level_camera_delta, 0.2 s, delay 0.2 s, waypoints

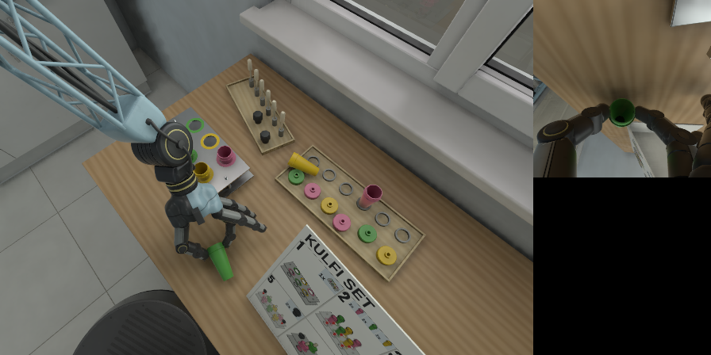R -137 646 136, 23 83 -50, 87 6 49, 33, tips 0 -29 175, 30 117 163, 0 27 177, -30 118 163. Base. Camera 689, -2 90 44, 100 2 0

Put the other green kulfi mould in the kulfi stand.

R497456515500500500485t500512497i500490507m500483495r500487509
